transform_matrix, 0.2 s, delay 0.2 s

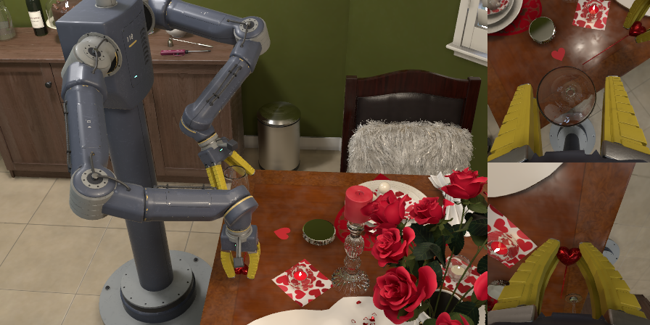R 523 -515 63, 0 0 -100, -100 -8 0, 31. L 461 -260 148, 52 -22 -82, -39 -92 0, 110. Camera 779 -1506 1167, -19 79 -58, 98 20 -5
right matrix: 0.079 -0.997 0.002 0.523 -0.997 -0.079 0.003 -0.515 -0.003 -0.002 -1.000 0.063; gripper: 0.031
left matrix: 0.757 -0.392 0.522 0.461 -0.322 -0.920 -0.223 -0.260 0.568 0.001 -0.823 0.148; gripper: 0.110

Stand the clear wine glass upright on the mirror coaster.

right gripper: 0.000
left matrix: 0.758 -0.392 0.522 0.461 -0.322 -0.920 -0.223 -0.259 0.568 0.001 -0.823 0.148; gripper: 0.070
